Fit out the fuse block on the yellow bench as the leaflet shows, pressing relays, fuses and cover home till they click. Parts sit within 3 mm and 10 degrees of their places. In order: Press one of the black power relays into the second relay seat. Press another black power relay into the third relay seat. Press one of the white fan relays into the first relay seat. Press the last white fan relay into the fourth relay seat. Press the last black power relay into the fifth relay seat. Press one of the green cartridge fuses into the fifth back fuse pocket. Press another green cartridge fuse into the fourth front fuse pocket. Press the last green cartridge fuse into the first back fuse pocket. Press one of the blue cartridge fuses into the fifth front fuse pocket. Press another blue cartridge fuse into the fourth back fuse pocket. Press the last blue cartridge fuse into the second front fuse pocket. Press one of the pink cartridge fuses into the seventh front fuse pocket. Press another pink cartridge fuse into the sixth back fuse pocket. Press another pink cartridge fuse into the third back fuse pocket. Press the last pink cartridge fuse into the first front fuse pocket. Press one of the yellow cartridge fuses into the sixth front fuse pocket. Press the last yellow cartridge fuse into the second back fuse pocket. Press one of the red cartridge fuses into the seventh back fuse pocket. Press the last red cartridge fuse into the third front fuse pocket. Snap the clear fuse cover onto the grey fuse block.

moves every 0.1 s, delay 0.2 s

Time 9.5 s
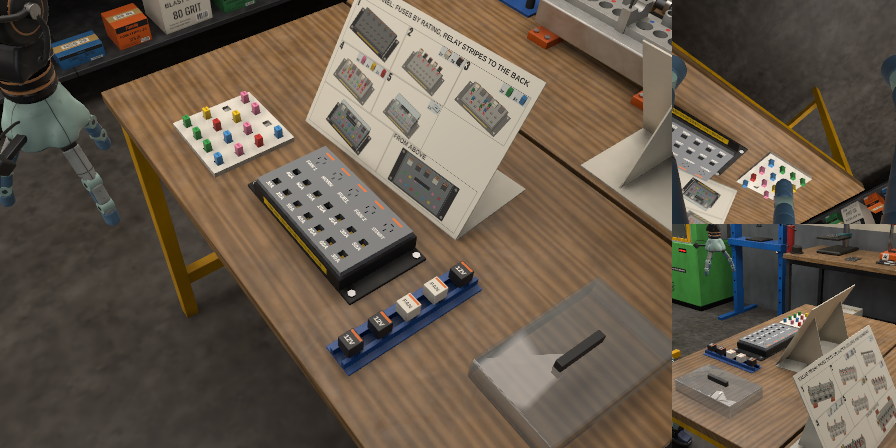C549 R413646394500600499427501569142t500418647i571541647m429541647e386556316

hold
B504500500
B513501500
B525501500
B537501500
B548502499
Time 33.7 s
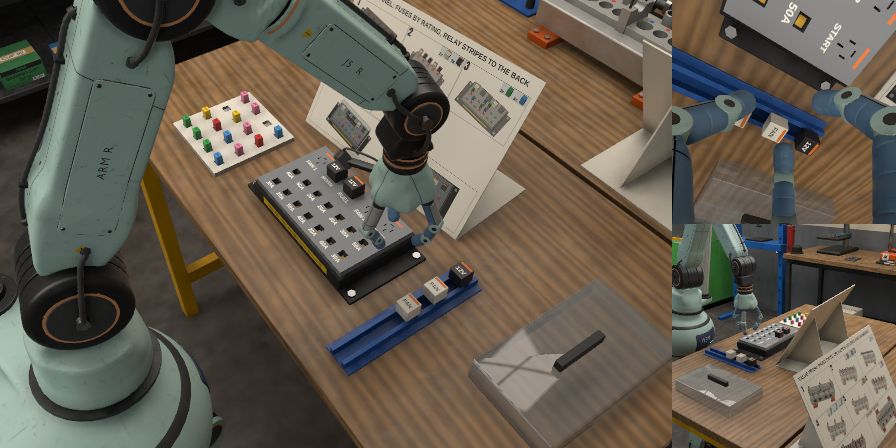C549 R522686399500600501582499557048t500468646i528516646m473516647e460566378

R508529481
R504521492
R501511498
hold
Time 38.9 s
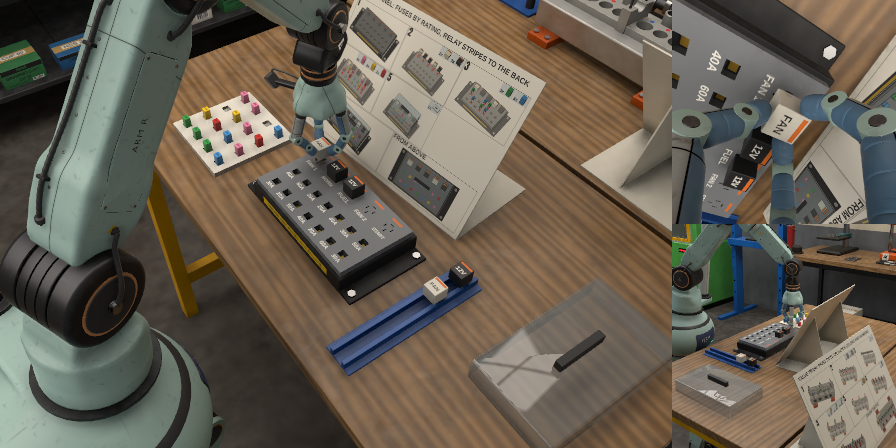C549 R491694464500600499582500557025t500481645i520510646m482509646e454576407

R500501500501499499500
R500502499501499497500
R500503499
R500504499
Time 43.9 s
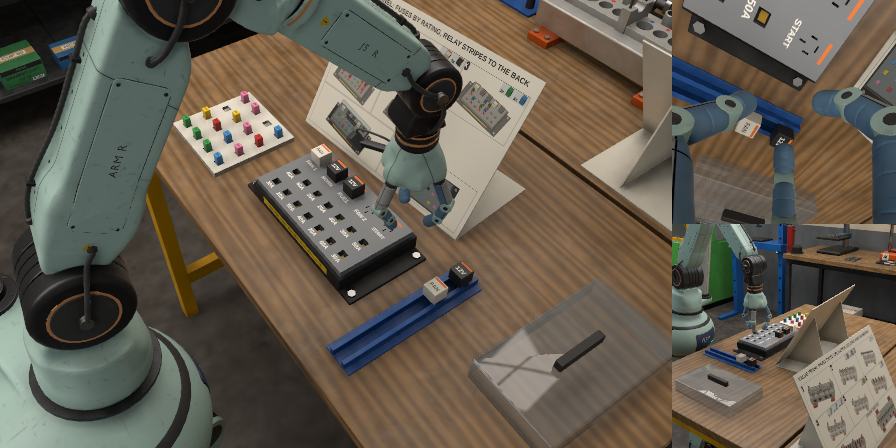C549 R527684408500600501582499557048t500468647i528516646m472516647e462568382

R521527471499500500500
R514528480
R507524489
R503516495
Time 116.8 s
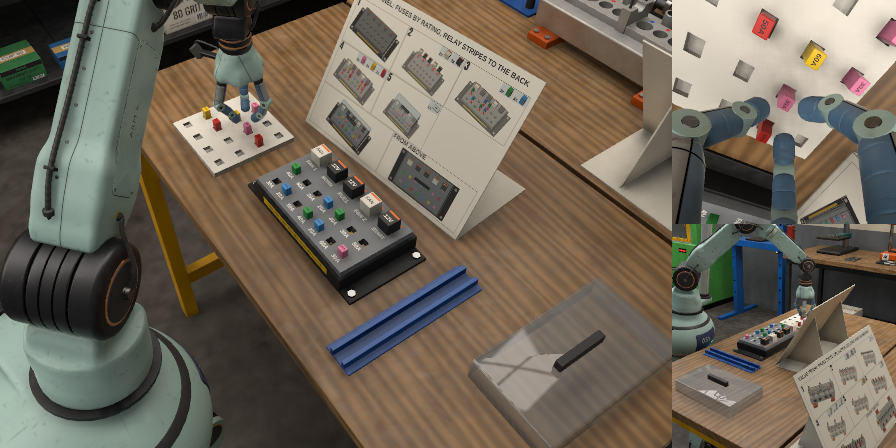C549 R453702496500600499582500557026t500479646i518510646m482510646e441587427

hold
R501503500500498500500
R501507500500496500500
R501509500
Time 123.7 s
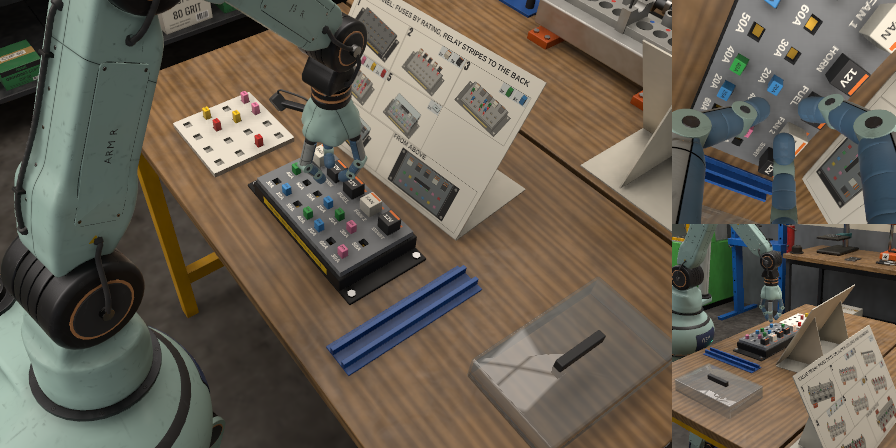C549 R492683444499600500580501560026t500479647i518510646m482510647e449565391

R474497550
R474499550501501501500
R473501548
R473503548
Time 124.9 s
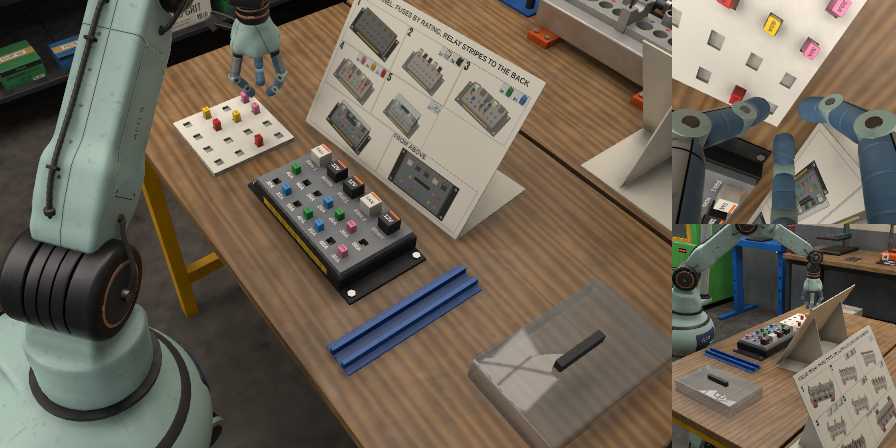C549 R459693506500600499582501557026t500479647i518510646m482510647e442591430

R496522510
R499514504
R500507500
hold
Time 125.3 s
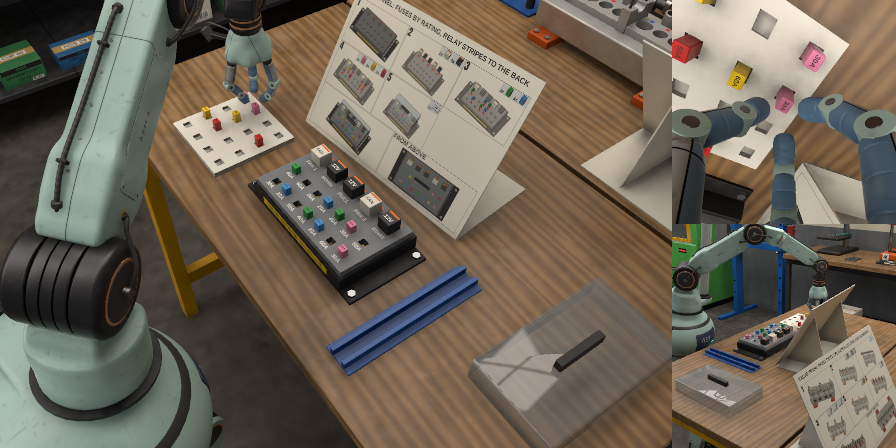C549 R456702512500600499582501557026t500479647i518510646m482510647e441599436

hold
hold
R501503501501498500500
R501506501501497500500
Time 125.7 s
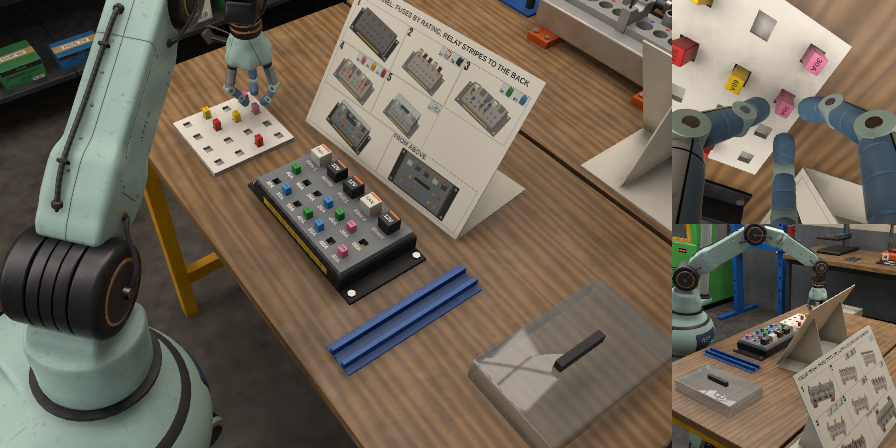C549 R456703511500600499582501557026t500479647i518510646m482510647e441599436

R500509500500498500500
R500510500t500505500i496498500m504498500
R500508500
R500505500t500505500i496498500m504497500
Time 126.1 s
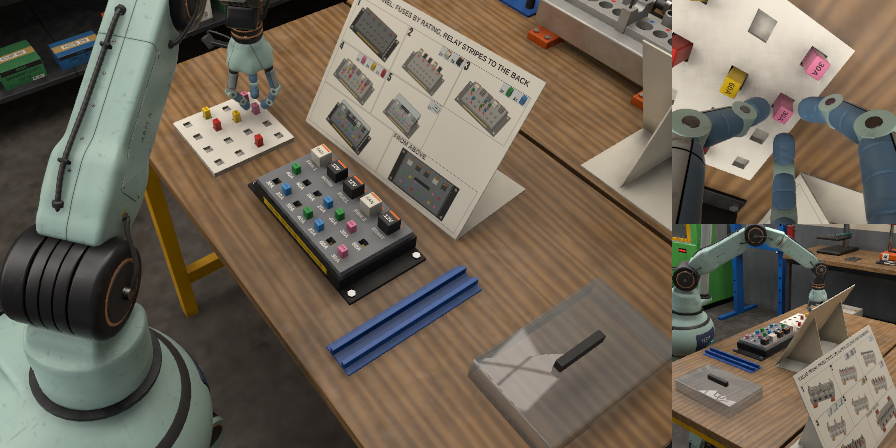C549 R456706512500600500580500560024t500480647i517510646m483510647e442601437

Rt500505500i496498500m504497500
Rt500505500i496498500m504497500
Rt500505500i496498500m505497500
Rt500502498i497498498m504498497
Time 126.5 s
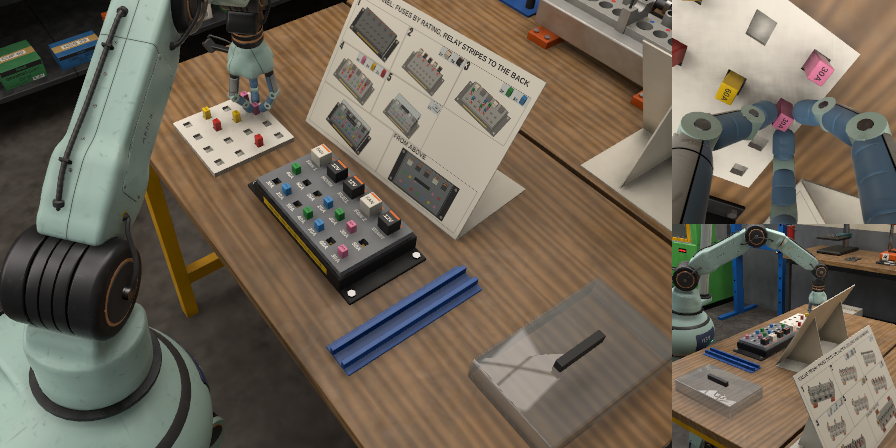C549 R456708512500600500580500560014t500486647i513508647m487507647e442601437

Rt500505497i493495496m508496495
Rt500507495i490494493m510494493
R500499500i491495495
R500494500m509495495
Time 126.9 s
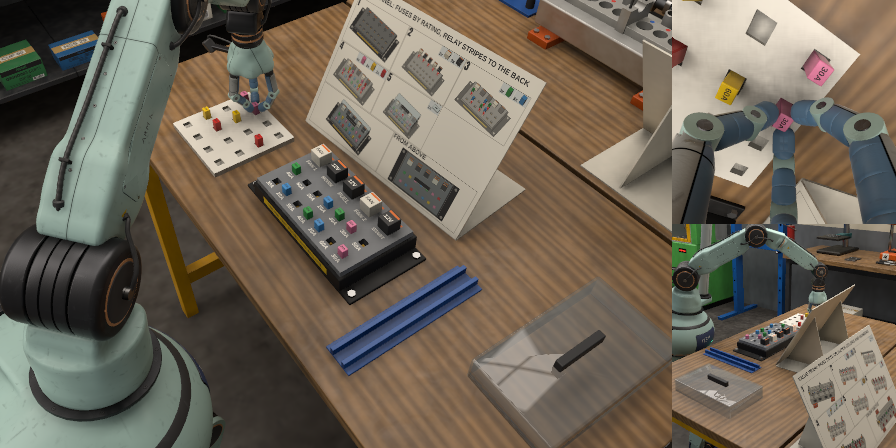C549 R456708512500600500580500560012t500487646i513507646m488507646e442601437

R501487498t500507497
R506479488
R512474477
R517476466
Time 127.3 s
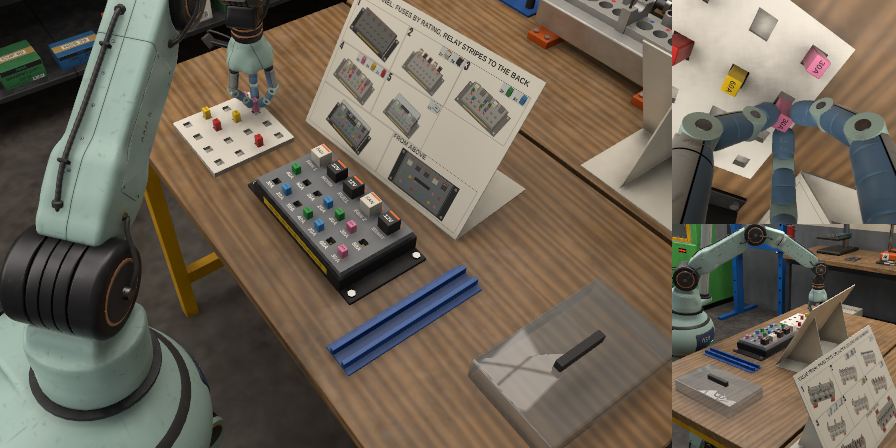C549 R457702510500600500580500560012t500487646i513507646m488506646e442597434

R521481458500501500500
R522486454
R523490453499501500500
R524494453
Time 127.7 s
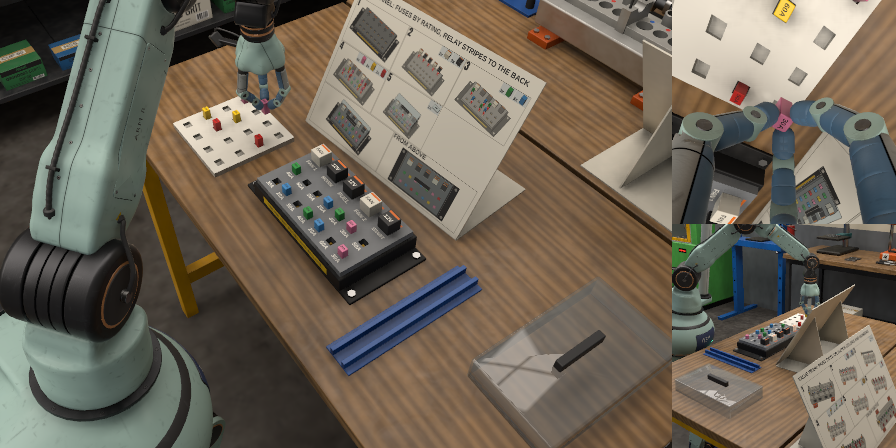C549 R466693492500600501581499559012t500487646i513507646m488506646e445583421

R524496453
R523497453499501499500
R523499453
R524501452499501500500
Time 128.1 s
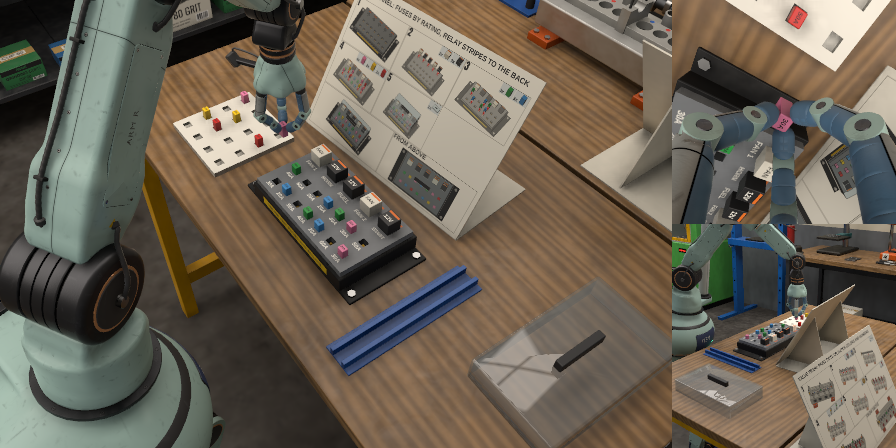C549 R476691472500600501581499558011t500487646i513507646m488506646e448574408

R524503453
R522505457499501500500
R519507462
R513508474
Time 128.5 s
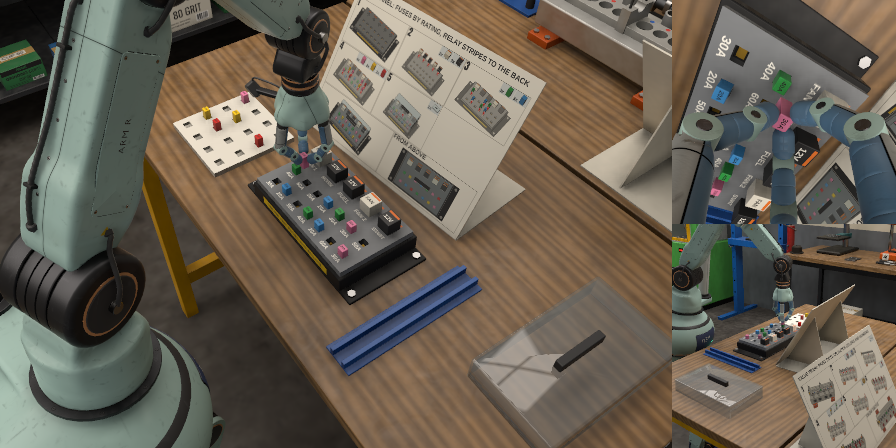C549 R485692451500600501582500557011t500487646i513507646m488506646e450569398

R507508486
R503506495
hold
hold
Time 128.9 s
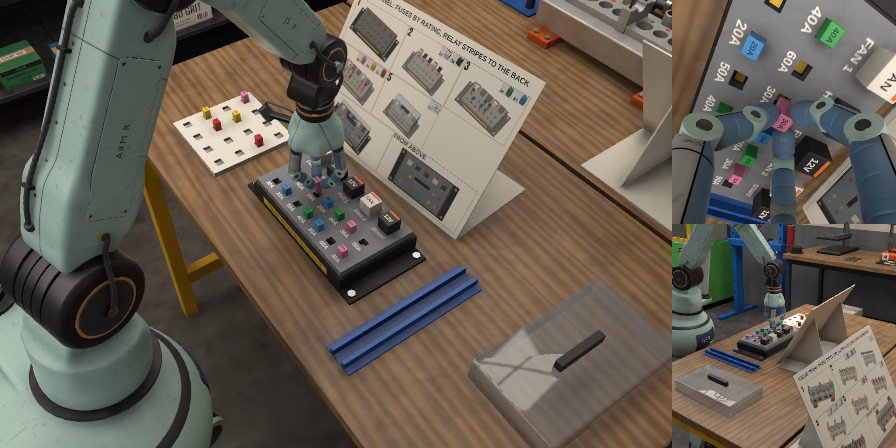C549 R489695444500600500582500557011t500487646i513507646m488506646e452569396

hold
R500500500
R500501500502499502500
R501503499502499503500i490496496
R501504499
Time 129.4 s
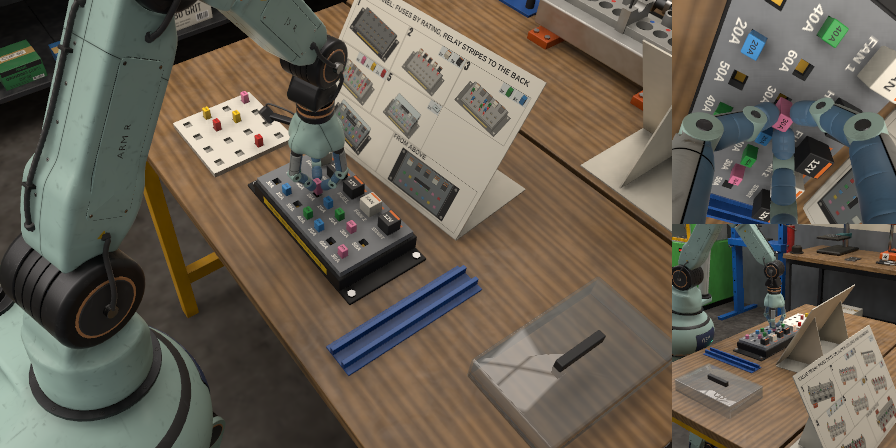C549 R489696444499600501582500557011t500487646i513507646m488506646e452569396

R500505500
R499505500
R500505500
R500505500
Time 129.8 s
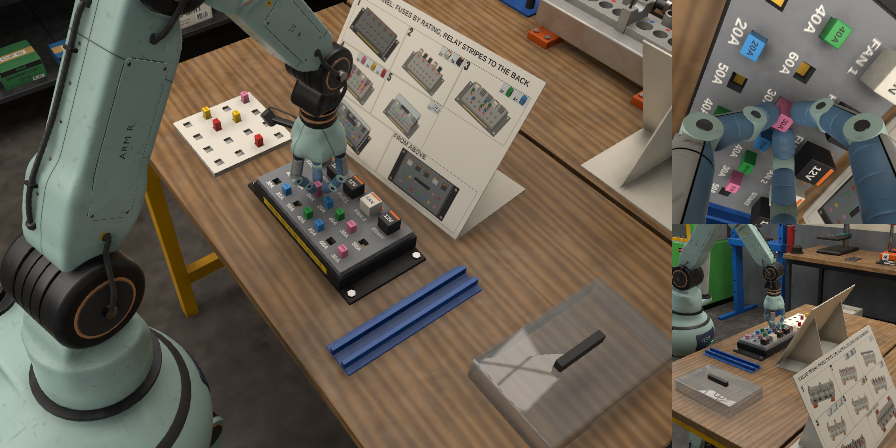C549 R489698444497600502582501557012t500487646i512507646m488507646e453570397

R500505500
R500505500
R500504500
hold
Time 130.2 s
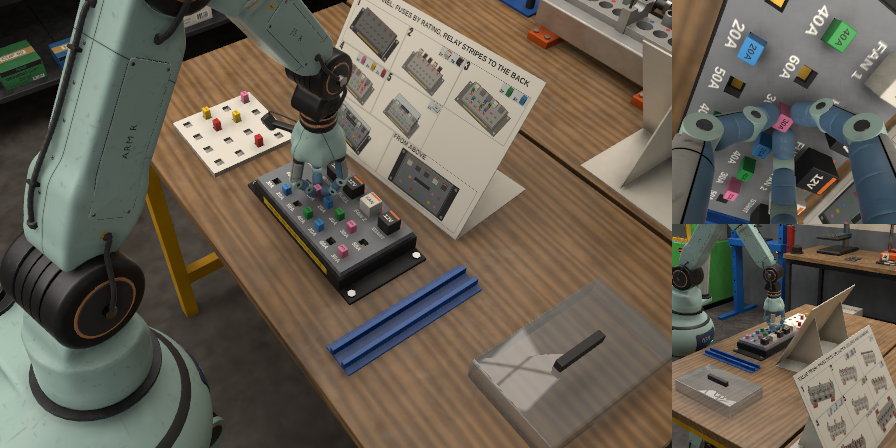C549 R489700444497600502582501558011t500487646i512507646m488506646e454571398

hold
R500501500t500503498i495498497m504498498
R500500500t500500501i499500500m501500500
Rt500498500i502501500m498501500
R501499500t500496500i503502500m497502500
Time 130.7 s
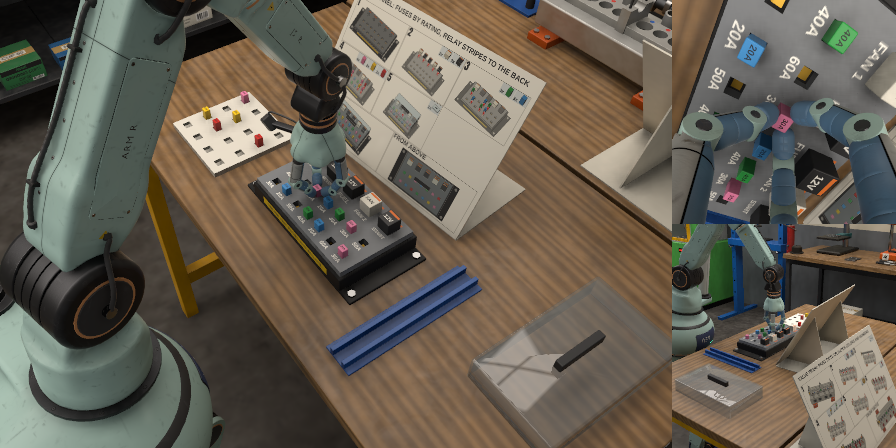C549 R489699444497600502582501558013t500486647i513508646m487507646e454571398

R500495500
R499488501t500500499i499500500m500500499
R497479506t500497500i503502500m497502500
R493472513t500496500
R486471526m497502501
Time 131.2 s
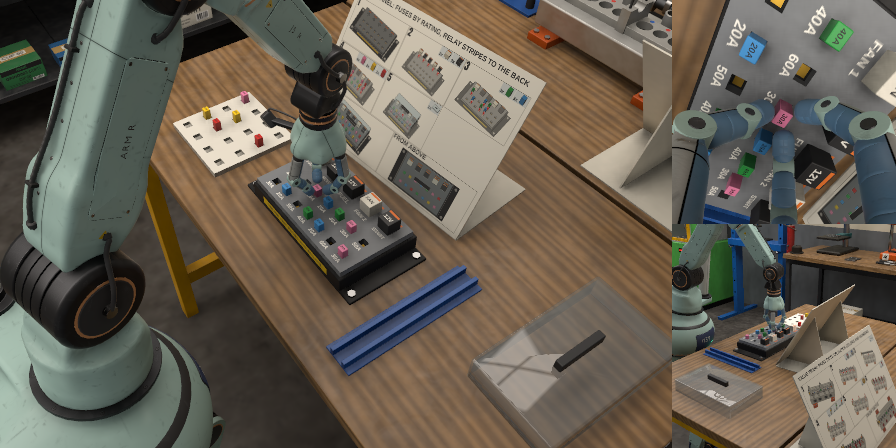C549 R489696444497600502582501558018t500483646i515509646m485508646e452569396

R480474537
R477480544
R476486546500500500500
R475491548
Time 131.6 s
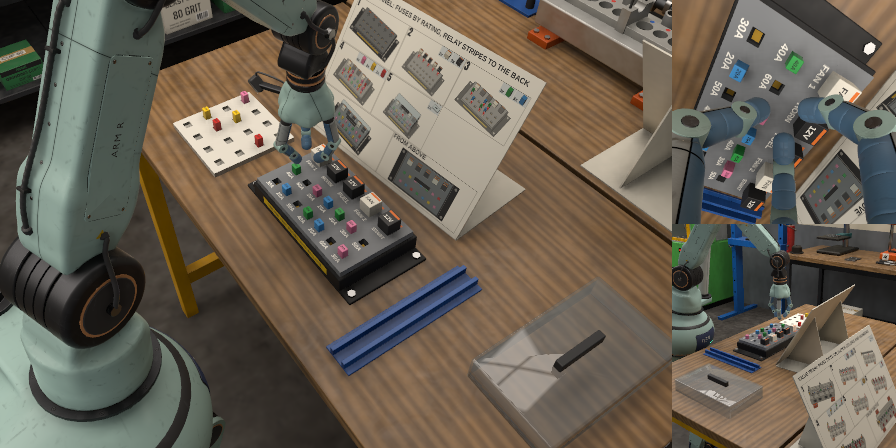C549 R483684457498600502582501557025t500479646i518511646m482510646e447568398

R474495549500500500500
R474498549
R474501549500500500500
R475505548
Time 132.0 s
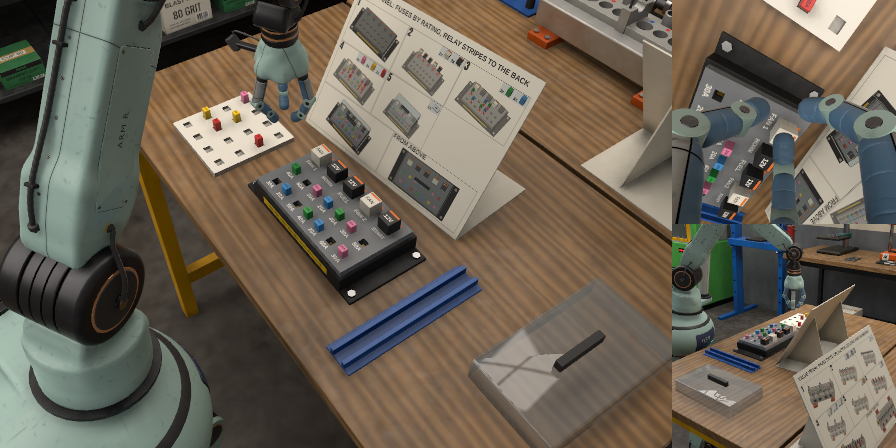C549 R472680478498600501582501557026t500479646i518511646m482510646e445573409

R475508548
R475512548501501499500
R476516546
R477523544
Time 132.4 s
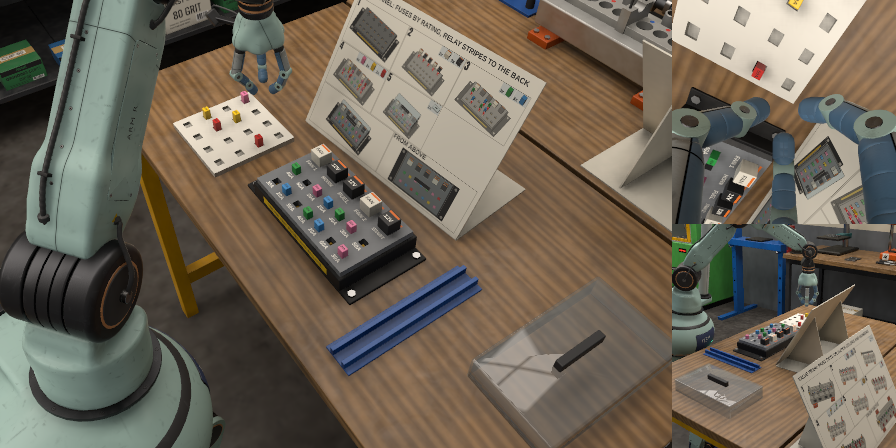C549 R461683499499600500582501557026t500479646i518511646m482510646e442585424

R480528539500500500500
R485532530
R491531519
R496524510
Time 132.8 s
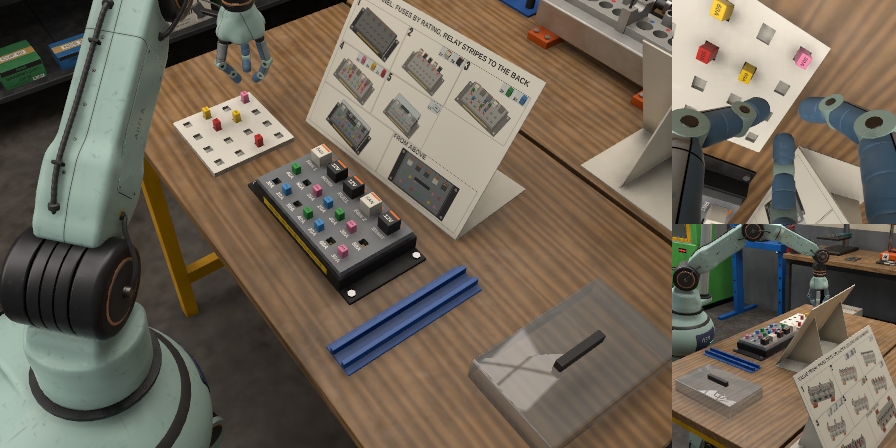C549 R452693517500600499583501556026t500479646i518511646m482510646e438601438

R499516504
R500508501
hold
hold
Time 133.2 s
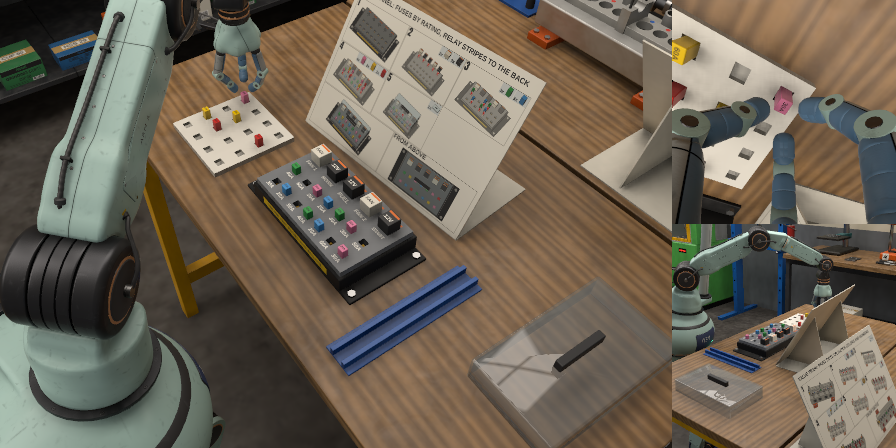C549 R450703521500600500582500557026t500479646i518511646m482510646e438607441

hold
R500503500500498500500
R500506500500496499500
R500509500500496499500
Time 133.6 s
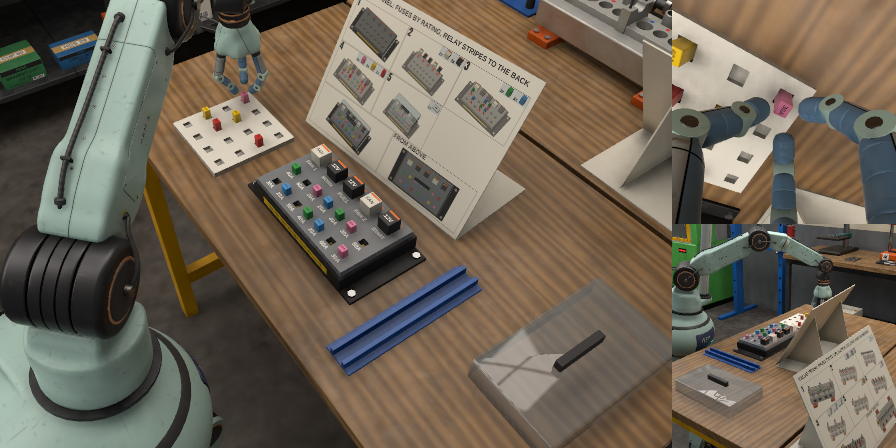C549 R450703521500600500582500557026t500479646i518511646m482510646e438607441

R500510500t500504500i496498500m504498500
R500508500
R500505500t500504500i496498500m504498500
Rt500504500i496497500m504498500
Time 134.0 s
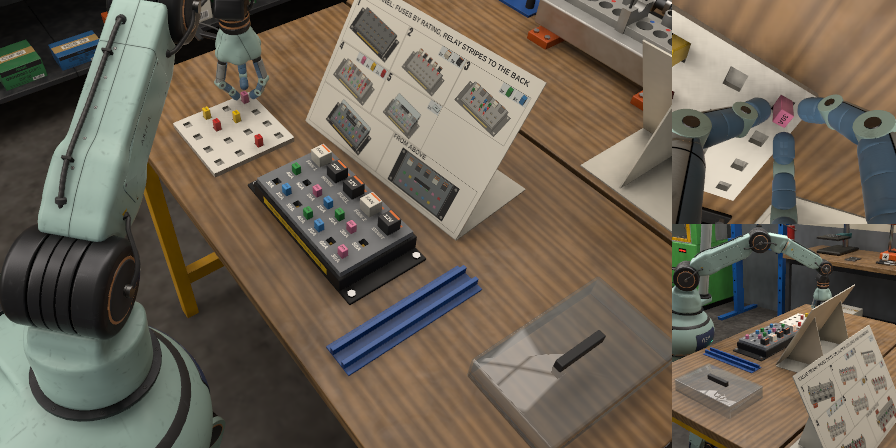C549 R450707521501600500580500560020t500482646i516510646m485509647e438609442

Rt500504500i496497500m504498500
Rt500504500i496497500m505497500
Rt500501500i498499499m503499499
Rt500504498i494496496m506496496
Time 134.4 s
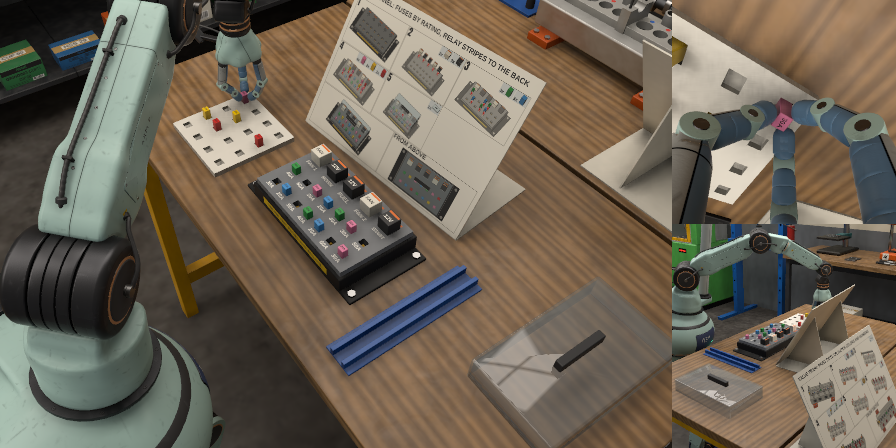C549 R450708521501600500580500560014t500485647i513507647m487507647e438609442

Rt500507496i490494494m510494493
R500499500
R500493499i491495495m509495495
R501486496
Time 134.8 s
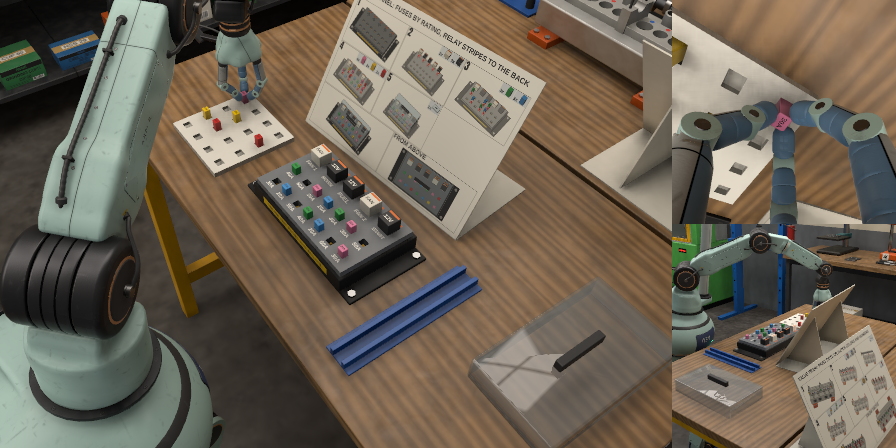C549 R450708521501600500580500560012t500486646i512507646m488506646e438609442

R506480482500501501500
R511478466
R514480455500501500500
R516486449
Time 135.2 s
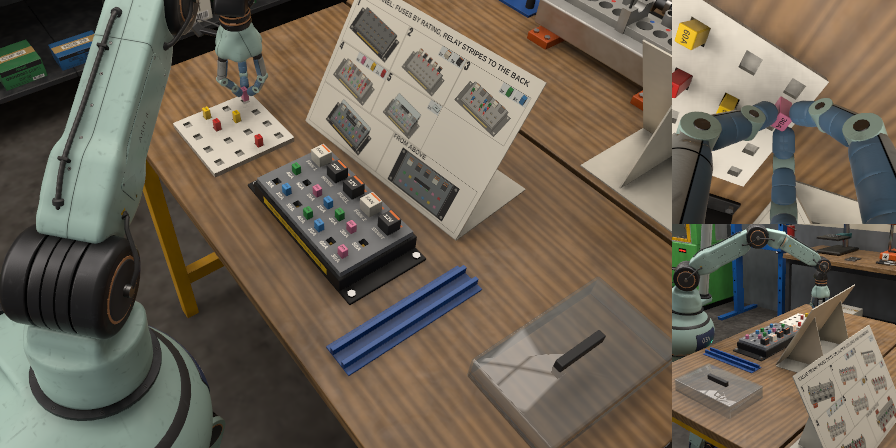C549 R452700513500600500580500560012t500486646i512507646m488506646e439598436

R517491447499501500500
R517494448499501500500
R517495447
R517496447499501500500
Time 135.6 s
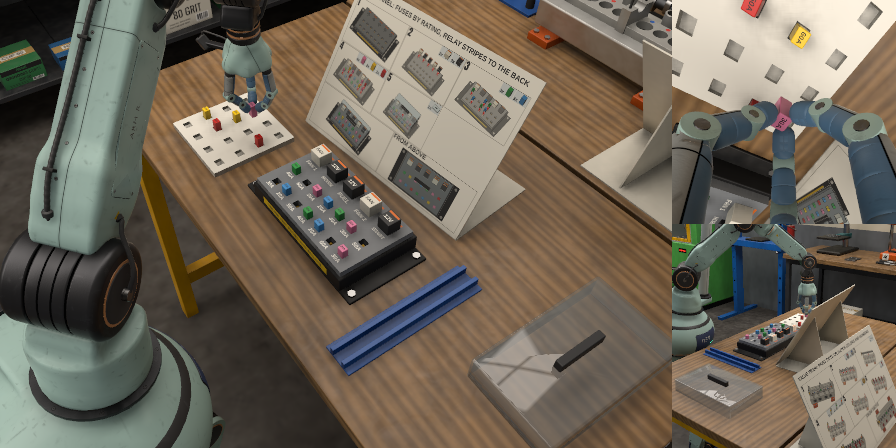C549 R459695491500600501581499559012t500486646i512507646m488506646e442582421

R517498446
R517500448499501500500
R516501450
R514502455499501500500
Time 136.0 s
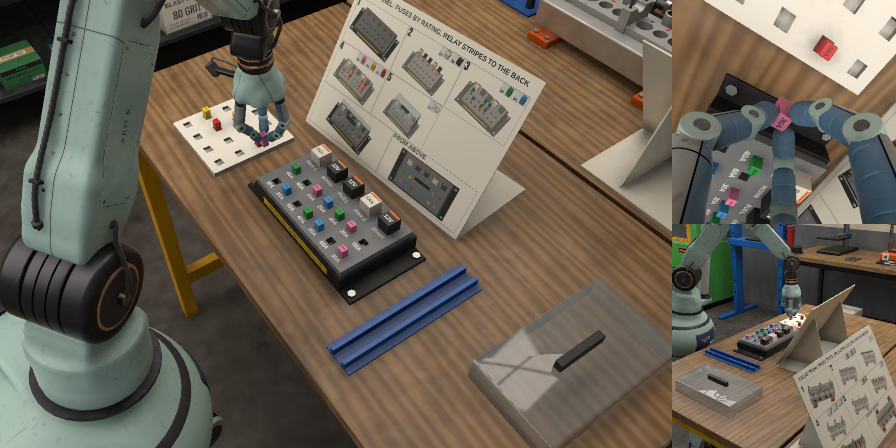C549 R466694467500600501582500558012t500486646i512507646m488506646e444572406

R511504466
R507504479
R503503491
hold
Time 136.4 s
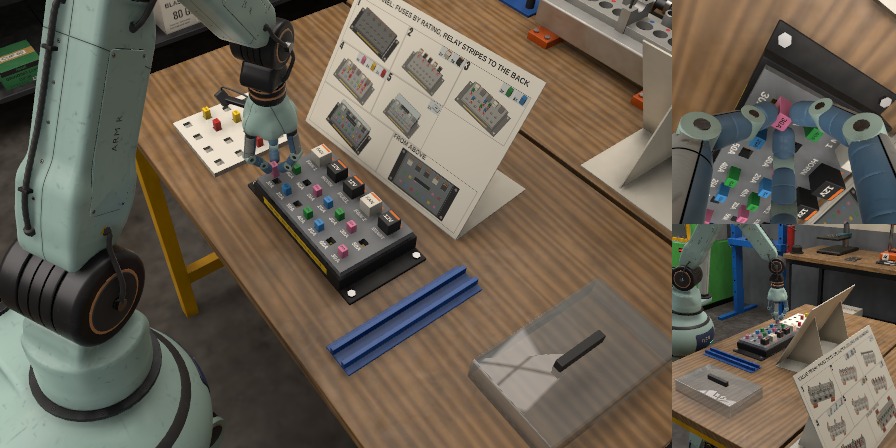C549 R471695452500600501582500557012t500486646i512507646m488506646e445568399

hold
hold
R501500501500499501500
R501501501500497503500
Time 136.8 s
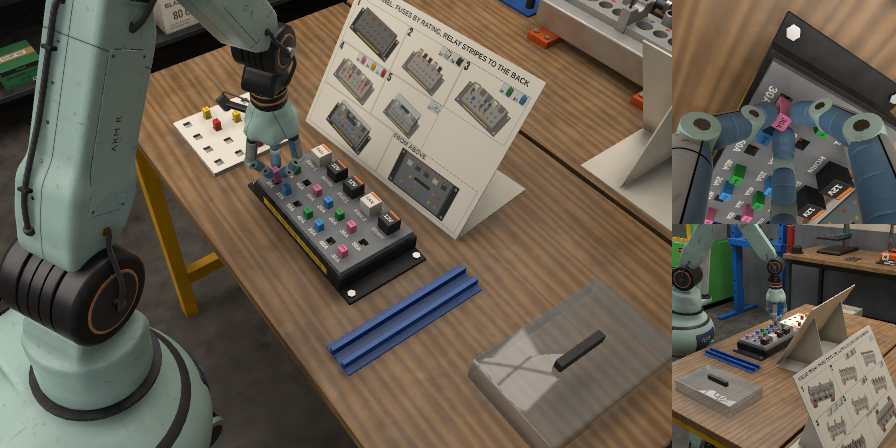C549 R471695452500600500582500557012t500486646i512507646m488506646e445568399

R501502501499496503500
R501504501
R500505500i491496496m508495496
R500505500
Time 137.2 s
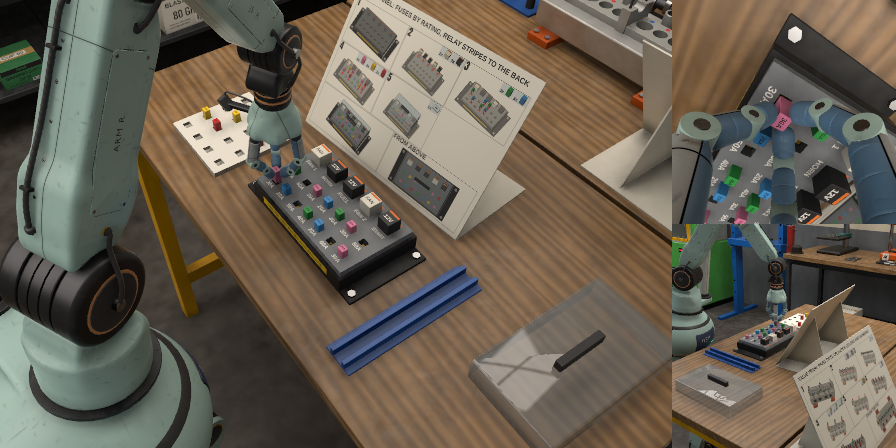C549 R471696452497600499580503560012t500486646i512507646m488506646e447569400

R500504500
R500504500
R500505500
R500505500
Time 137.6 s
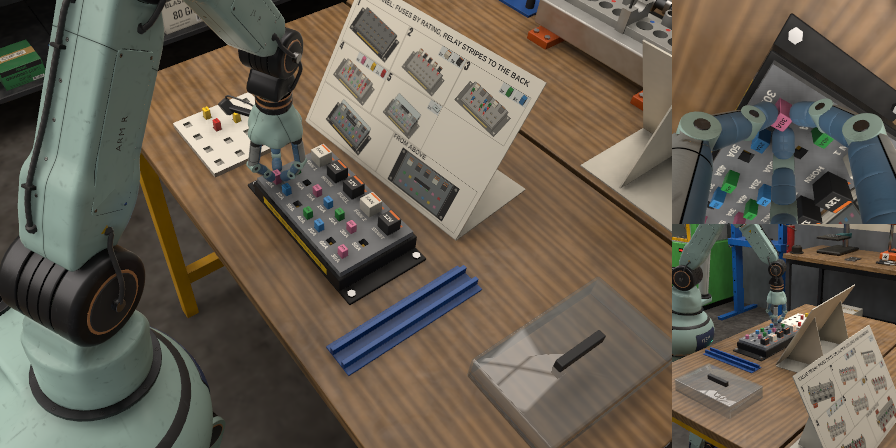C549 R471698452497600499580503560012t500486646i512507646m488506646e447569401

R500504500
hold
hold
R500501500t500505498i494496497m506496497
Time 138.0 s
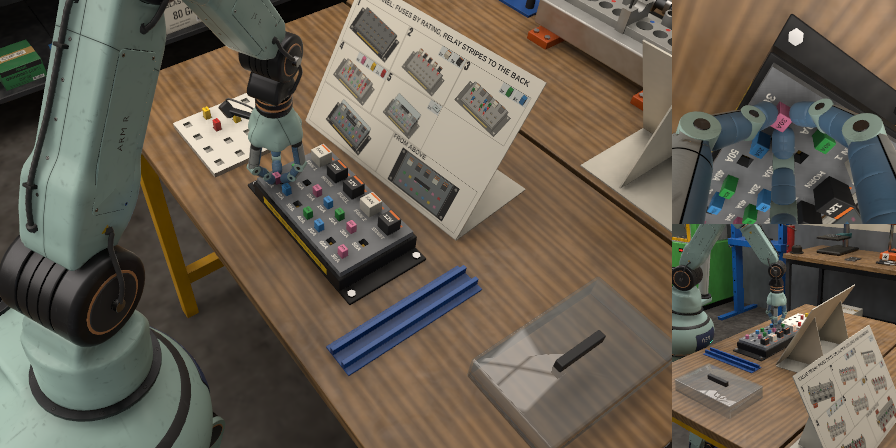C549 R471699452497600499580503560012t500486646i512507646m488506646e448570402

R500500500t500502499i498499499m502499499
R500500500t500499500i501501500m499501500
R500498500t500497500i503502500m497502500
R500492501t500497500
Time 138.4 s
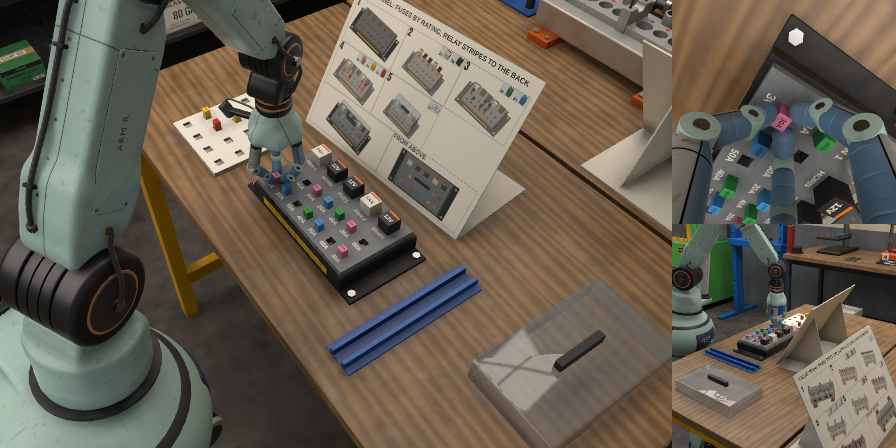C549 R471699452497600499580503560014t500485646i513507646m487507646e447570402

R498485505t500500499i500500499m500500499
R490481520500501500500t500497500i503502500m496502500
R483481536500501499500i504502500
R478487546500501499500t500497501m497502501
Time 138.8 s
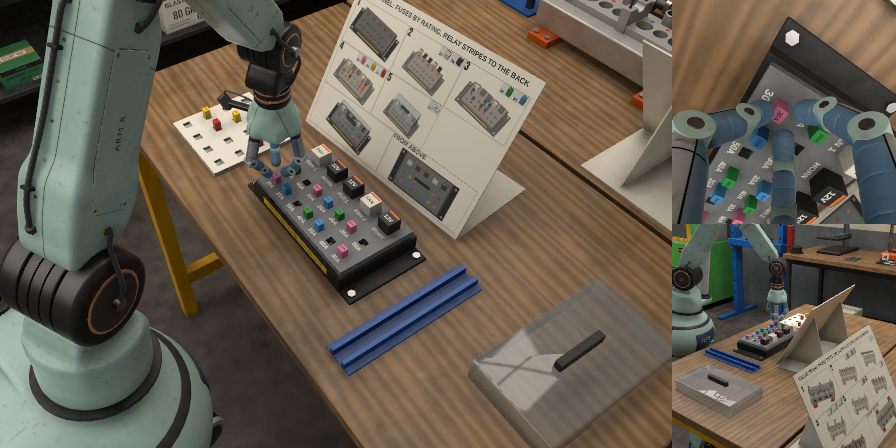C549 R470694456497600500580503560018t500483646i514508646m485508646e445568400

R477493549
R477498550501501500500t500499500m499501500
R477502550501501499500
R476507550
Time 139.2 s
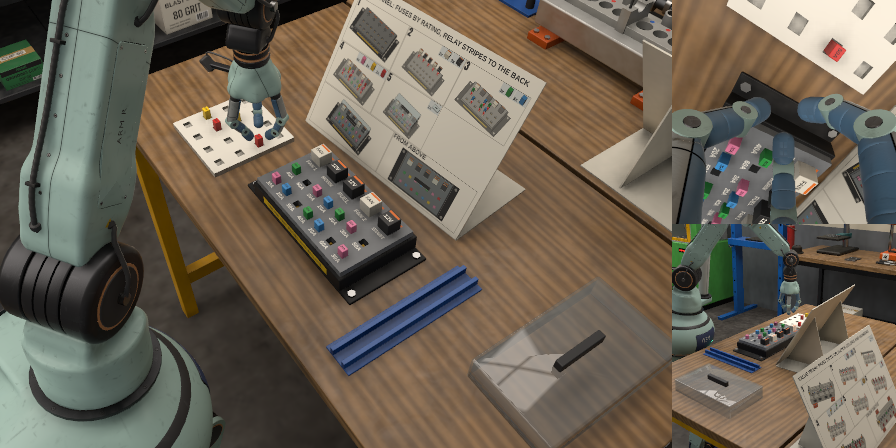C549 R460690477498600499581502558025t500480647i518510646m482510647e442573410

R477511549501501500500
R479518546501501500500
R482523540501501499500
R488523526501501499500
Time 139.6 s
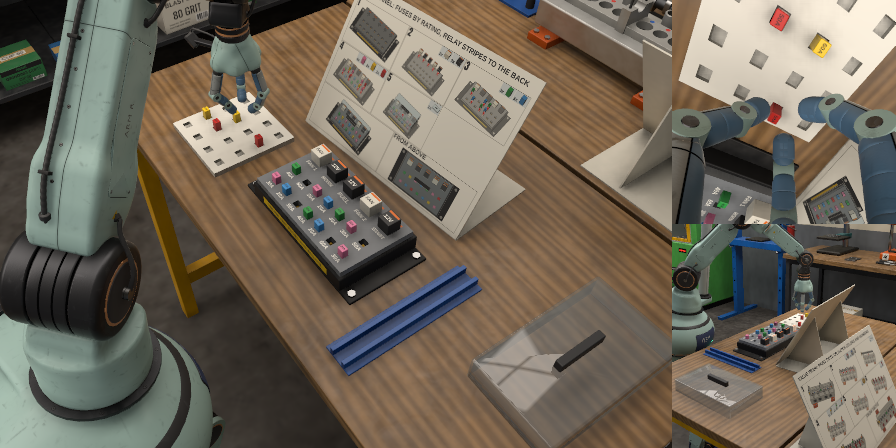C549 R451695498499600499582501557026t500479646i518510646m482510646e439585425

R494519513
R499511504
R500504500
hold
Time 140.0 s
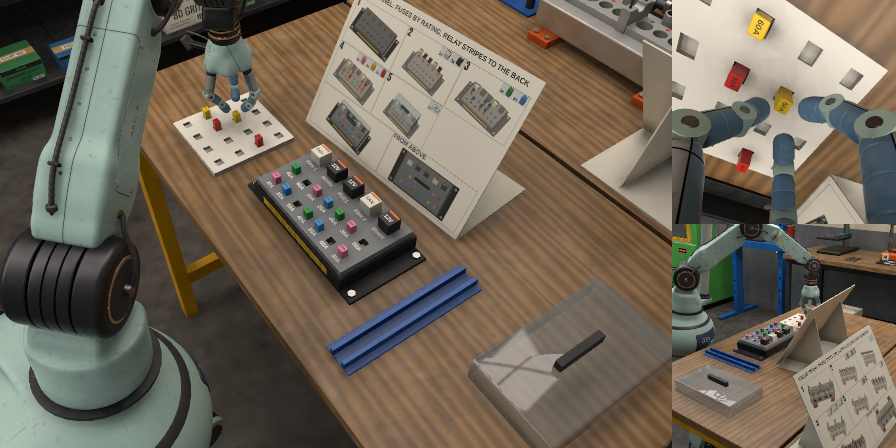C549 R447703505500600500582500557026t500479646i518510646m482510646e437593432

hold
R500503500500499500500
R500507500500498500500
R500510500
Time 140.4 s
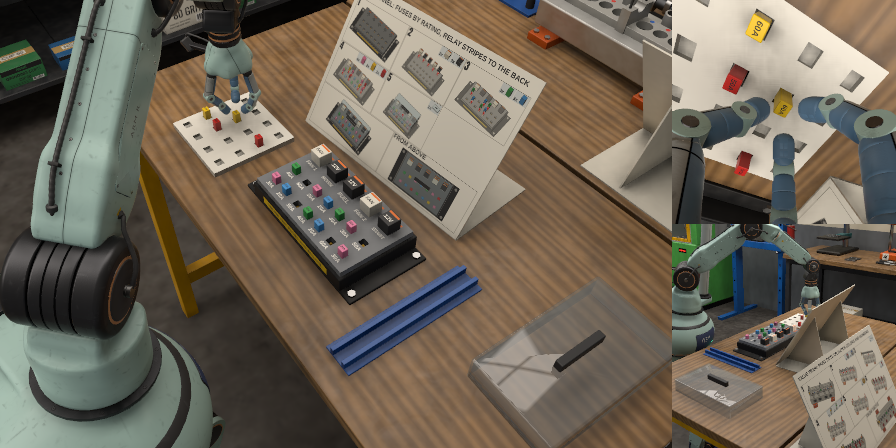C549 R447703505500600500582500557026t500479646i518510646m482510646e438593432

R500510500t500504500i496498500m504498500
R500507500
R500504500t500504500m504498500
R500502500t500504500i496498500m504498500
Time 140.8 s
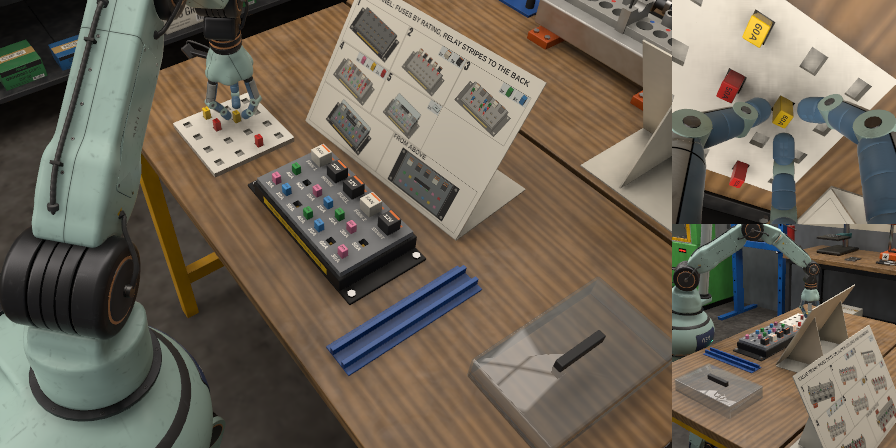C549 R447707505500600500581500558021t500482646i516509646m484509646e438595434

Rt500504500m504498500
Rt500504500i496498500m504498500
Rt500501500i499499500m501499500
Rt500503498i495497497m505497497
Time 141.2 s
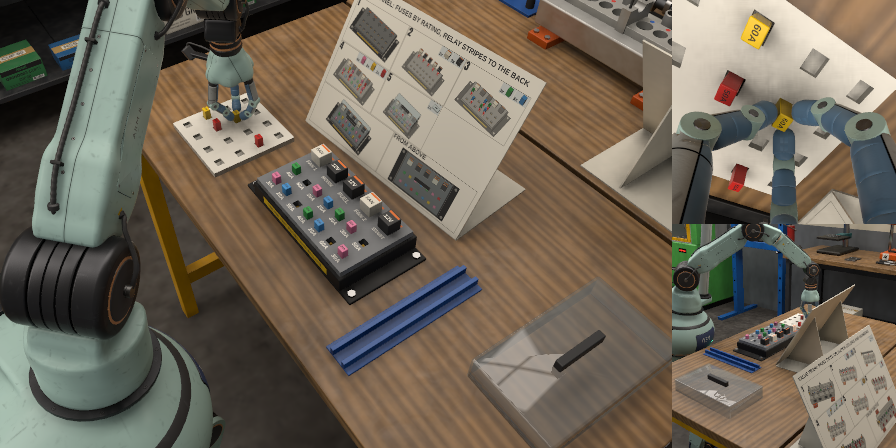C549 R447708505500600500581500558014t500486647i513508647m487508647e438595434

Rt500506496i491495494m510494494
R500500500t500507496
R500496500m509495495
R501489499i492496496
R503480495
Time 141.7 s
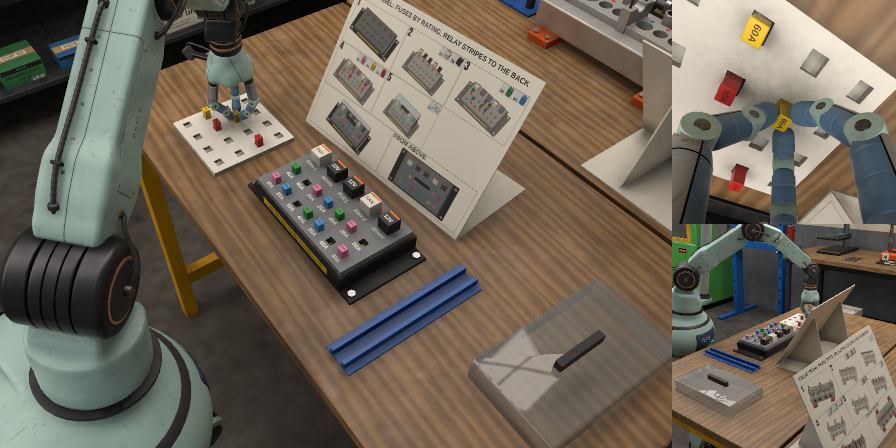C549 R447707505500600500581500558012t500486646i512507645m488507646e438595433

R506474488
R513471477
R519472466
R523477459
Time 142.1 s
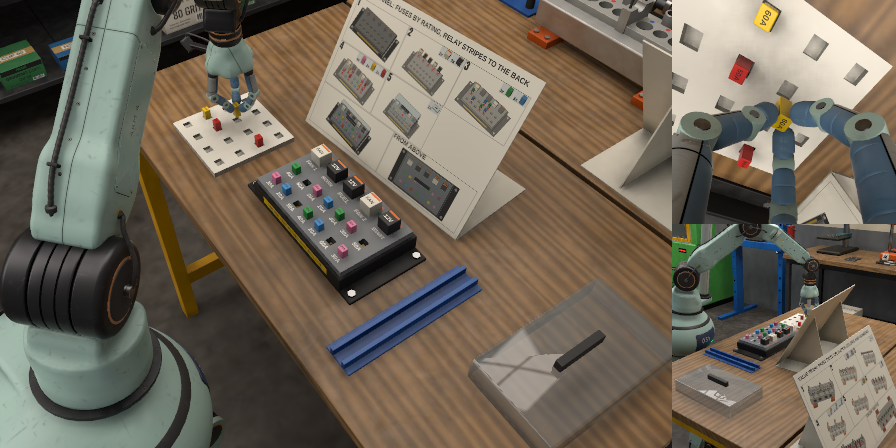C549 R449698502500600500581500558012t500487646i512507646m488507646e439586427

R524482456
R525486455
R526489454
R526492453499501500500
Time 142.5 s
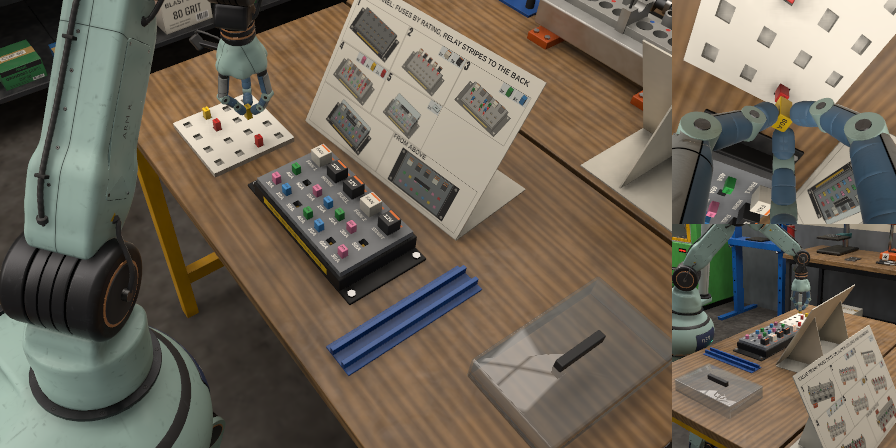C549 R459689484500600501581499558012t500487646i512507646m488507646e442574412

R526495453
R526497453
R527498452
R527499453
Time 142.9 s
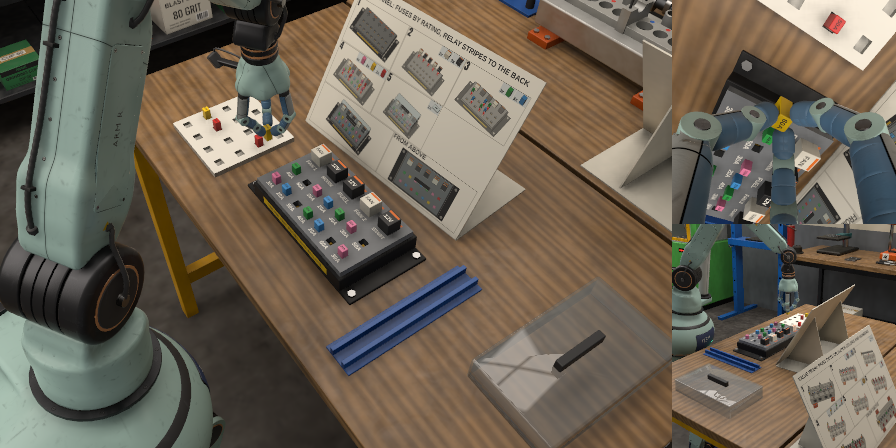C549 R470686463500600501582500557012t500487646i512507646m488507646e444567398

R527501453
R526503454
R526505453499501499500
R526509454
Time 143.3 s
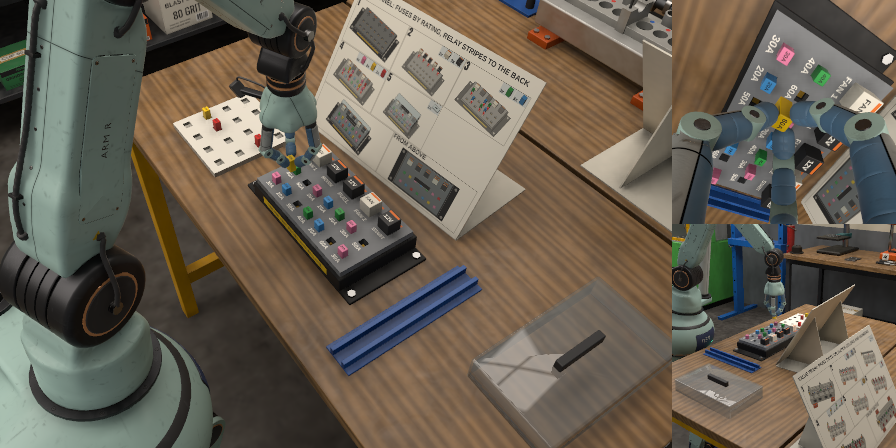C549 R481685442499600501582500557012t500487646i512507646m488507646e444563388

R525512457
R521514465
R516516473
R509515484
